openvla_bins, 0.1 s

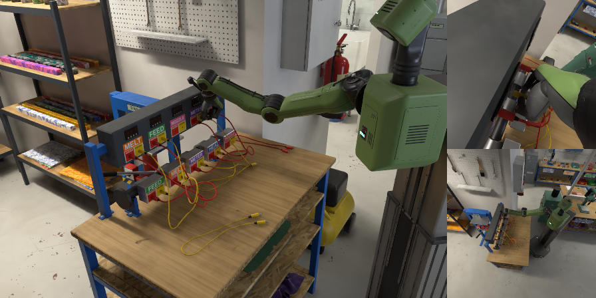R -75 -121 1595, -32 87 38, 59 -13 80, 0, tips 18 36 106, 19 57 107, 7 45 63, -10 43 56. Base. Camera 855, -3 -88 -47

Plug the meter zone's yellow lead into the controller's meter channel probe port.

127 128 128 127 128 129 0 128 128 128 128 127 128 128 128 128 128 128 128 128 128 128
